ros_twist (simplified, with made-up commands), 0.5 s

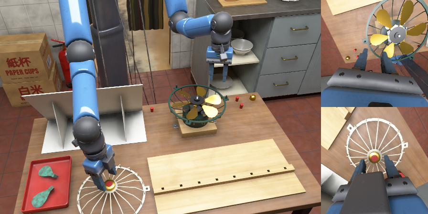R 615 -433 92, 12 7 -99, 48 -88 0, 56. L 553 125 216, 10 -2 -99, -76 -65 -6, 40. Base. Camera 1167 -622 901, -60 45 -67, 61 80 -1

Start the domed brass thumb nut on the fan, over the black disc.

right_twist: {linear: {x: 0.000, y: 0.000, z: 0.000}, angular: {x: 0.00, y: 0.00, z: 0.00}}
right_gripper: {position: 0.056}
left_twist: {linear: {x: 0.034, y: 0.263, z: -0.138}, angular: {x: 0.04, y: 0.19, z: 0.11}}
left_gripper: {position: 0.040}
cmd_vel: {linear: {x: 0.000, y: 0.000}, angular: {z: 0.000}}
